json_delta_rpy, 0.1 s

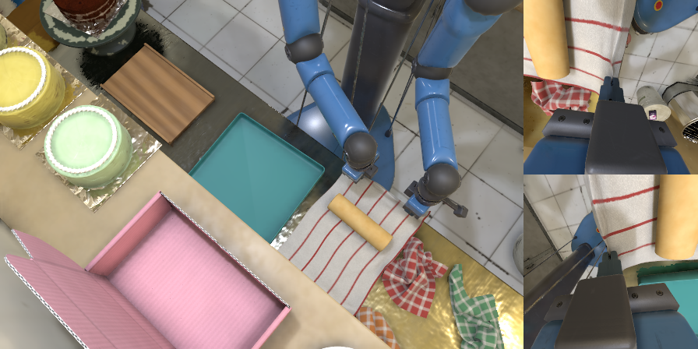R 303 161 880, -14 10 -99, 97 -19 -16, 2. L 326 330 879, 7 -2 -100, -98 20 -7, 2. Base. Camera 769 198 2078, -25 -22 -94, -53 85 -5

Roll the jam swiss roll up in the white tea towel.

{"right": {"position": {"x": 5.1, "y": -1.0, "z": 7.6}, "rotation": {"roll": -0.1, "pitch": -0.6, "yaw": 0.0}, "grip": 0.05}, "left": {"position": {"x": 4.1, "y": -0.8, "z": 7.4}, "rotation": {"roll": -0.2, "pitch": -1.0, "yaw": 0.0}, "grip": 0.06}}
